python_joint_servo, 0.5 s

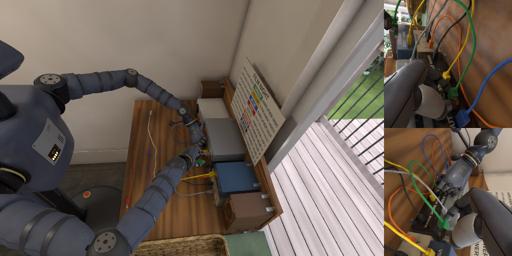R joints 92 26 -108 87 72 -21 -28, 649 8 141, 65 4 -76, -2 100 4, 7, tips 14 30 124, 15 61 126, 7 45 64, -10 43 57, -22 41 52. L joints 78 37 -101 65 127 -27 -105, 706 177 44, 63 0 -77, 4 100 4, 5, tips 18 -33 124, 16 -61 127, 7 -45 62, -10 -43 56, -22 -42 51. Torso joints 676. Base. Camera 501 -439 870, 14 66 -74, 99 -12 9
right.servo_j([1.610, 0.454, -1.884, 1.521, 1.264, -0.360, -0.497])
right.gripper.move(0.007)
right.move_thumb(0.014, 0.030, 0.124)
right.move_index(0.015, 0.061, 0.126)
right.move_middle(0.007, 0.045, 0.064)
right.move_ring(-0.010, 0.043, 0.057)
right.move_little(-0.022, 0.041, 0.052)
left.servo_j([1.361, 0.644, -1.762, 1.143, 2.218, -0.466, -1.830])
left.gripper.move(0.005)
left.move_thumb(0.018, -0.033, 0.124)
left.move_index(0.016, -0.061, 0.127)
left.move_middle(0.007, -0.045, 0.062)
left.move_ring(-0.010, -0.043, 0.056)
left.move_little(-0.022, -0.042, 0.051)
torso.move(0.676)
base.move(0.000, 0.000, 0.000)

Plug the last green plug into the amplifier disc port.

right.servo_j([1.613, 0.469, -1.869, 1.562, 1.210, -0.383, -0.443])
right.gripper.move(0.000)
right.move_thumb(0.014, 0.043, 0.121)
right.move_index(0.018, 0.048, 0.122)
right.move_middle(0.007, 0.045, 0.063)
right.move_little(-0.022, 0.042, 0.051)
left.servo_j([1.396, 0.679, -1.794, 1.210, 2.182, -0.431, -1.771])
left.gripper.move(0.013)
left.move_thumb(0.018, -0.027, 0.124)
left.move_index(0.015, -0.068, 0.126)
left.move_middle(0.007, -0.045, 0.063)
